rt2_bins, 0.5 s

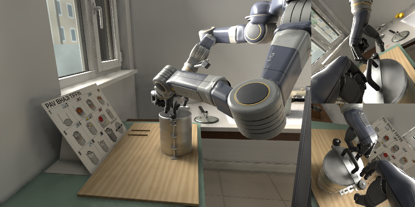R 429 -78 188, 0 0 -100, 88 47 0, 44, tips 15 17 124, 24 77 125, 6 77 125, -10 40 66, -21 39 59. L 472 3 179, 10 -34 -94, -25 90 -35, 0, tips 21 -44 80, 17 -51 125, 6 -43 74, -10 -40 66, -22 -39 60. Base. Camera 354 830 429, 18 -95 -25, -98 -18 -5

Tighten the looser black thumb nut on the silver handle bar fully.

0 130 127 128 128 128 128 142 128 130 128 128 126 128 128 126 128 128 128 128 128 128 128 128 128 128 128 128 128 255 128 128 128 128 128 128 128 128 128 128 128 128 128 128 128 128 128 128
